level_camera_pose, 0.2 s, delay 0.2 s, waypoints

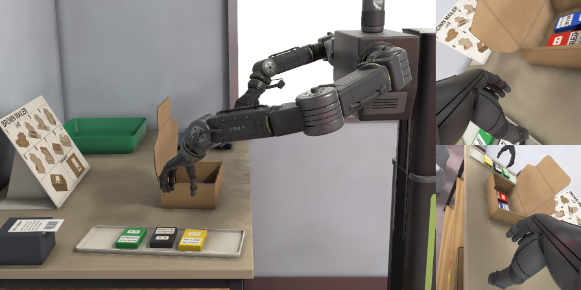R 98 464 2096, -3 100 -4, -66 -5 -75, 62, tips 13 2 104, 17 76 106, 3 77 105, -11 77 102, -23 78 90. L -105 521 1560, 0 100 1, 79 0 -61, 62, tips 12 -2 104, 18 -77 106, 3 -76 105, -11 -77 102, -23 -75 92. Base. Camera 1425, 0 25 97, 100 2 0
R524616774497600496434495425062t500500500i500500500m500500500r500500500l500500500 L474630640500600501579500439062t500500500i500500500m500500500r500500500l500500500 B500500500

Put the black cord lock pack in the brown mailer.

Rm500499500 L467631630500600500595500469062l499498499
